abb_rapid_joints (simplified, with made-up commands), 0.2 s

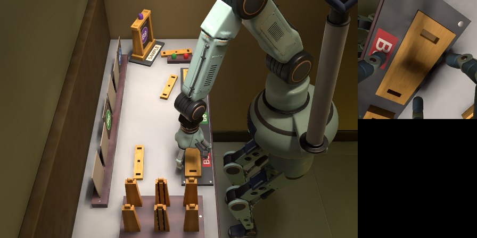R joints -30 23 128 -11 22 40, 306 195 40, 0 1 -100, 100 0 0, 91, tips 0 -56 147, 45 27 147, -44 27 147. Torso joints 269. Base. Camera 336 952 1095, 0 -66 -75, -100 0 -1
MoveAbsJ [-30.4,23.1,128.0,-10.8,21.7,40.4], v10, fine, tool0;
g_MoveTo 90.9;
Set_thumb [0.0,-56.4,146.9];
Set_index [44.6,27.0,147.0];
Set_middle [-44.3,26.8,146.9];
Set_torso [269.1];
Set_base [0.0,0.0,0.0];

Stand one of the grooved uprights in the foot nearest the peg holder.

MoveAbsJ [-30.5,21.9,127.9,-10.2,23.1,39.8], v50, fine, tool0;
g_MoveTo 92.4;
Set_thumb [0.0,-54.1,146.9];
Set_index [46.6,28.0,147.0];
Set_middle [-46.2,27.7,146.9];
Set_base [-0.2,0.0,0.0];
